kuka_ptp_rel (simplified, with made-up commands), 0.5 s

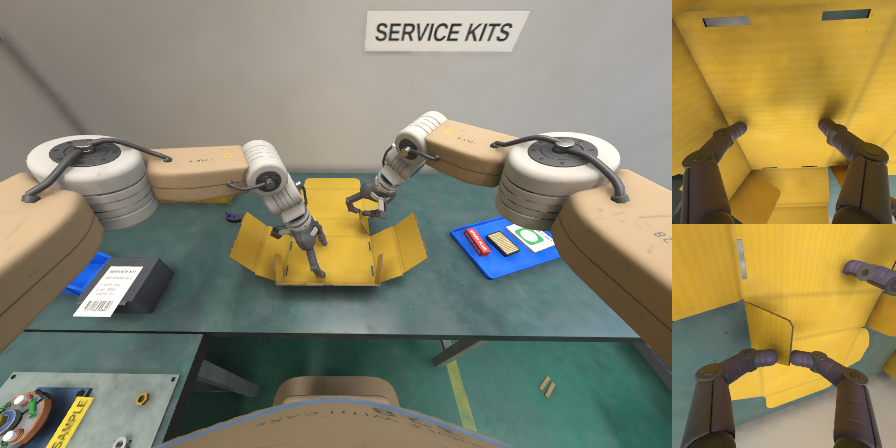R joints 91 0 -107 39 -55 19 49, 573 -69 852, 21 34 -92, 1 94 35, 11, tips 0 -14 130, 0 13 131. L joints 90 6 -106 71 -58 11 -24, 443 36 818, 0 -31 -95, 100 -1 0, 84, tips 0 49 146, 0 -52 145. Torso joints 465. Base. Head 0 48. Camera 102 0 1333, 67 0 -75, 0 -100 0

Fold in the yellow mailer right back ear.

R: PTP_REL {A1 0.17, A2 -12.65, A3 -18.98, A4 -15.22, A5 -3.47, A6 9.92, A7 0.67}
R: GRIP(0.0)
R: SET_thumb({thumb_x 0.0, thumb_y 12.5, thumb_z -7.9})
R: SET_index({index_x 0.0, index_y -18.4, index_z -13.0})
L: GRIP(82.3)
